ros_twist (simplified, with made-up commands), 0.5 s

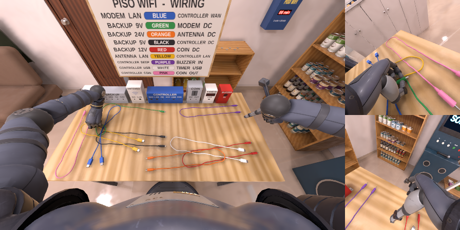R 450 -422 163, 34 3 -94, 10 -100 0, 72, tips 15 -12 123, 15 106 124, 6 43 74, -10 40 66, -21 39 60. L 495 474 1, 3 16 -99, 98 -22 0, 0, tips 17 -35 106, 19 -56 108, 6 -45 62, -10 -43 56, -22 -42 51. Base. Head 0 54. Camera 122 -1 623, 58 0 -81, 0 -100 0

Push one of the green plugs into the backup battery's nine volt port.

right_twist: {linear: {x: 0.000, y: 0.000, z: 0.000}, angular: {x: 0.00, y: 0.00, z: 0.00}}
right_gripper: {position: 0.072}
right_thumb: {thumb_x: 0.000, thumb_y: 0.000, thumb_z: 0.000}
right_index: {index_x: 0.000, index_y: 0.000, index_z: 0.000}
right_middle: {middle_x: 0.000, middle_y: 0.000, middle_z: 0.000}
right_ring: {ring_x: 0.000, ring_y: 0.000, ring_z: 0.000}
right_little: {little_x: 0.000, little_y: 0.000, little_z: 0.000}
left_twist: {linear: {x: 0.000, y: 0.000, z: 0.000}, angular: {x: 0.00, y: 0.00, z: 0.00}}
left_gripper: {position: 0.014}
left_thumb: {thumb_x: -0.001, thumb_y: 0.043, thumb_z: 0.016}
left_index: {index_x: -0.008, index_y: -0.048, index_z: 0.012}
left_middle: {middle_x: 0.000, middle_y: 0.003, middle_z: 0.023}
left_ring: {ring_x: 0.001, ring_y: 0.004, ring_z: 0.013}
left_little: {little_x: 0.001, little_y: 0.004, little_z: 0.014}
cmd_vel: {linear: {x: 0.000, y: 0.000}, angular: {z: 0.000}}
head: {pan: 0.00, tilt: 0.00}
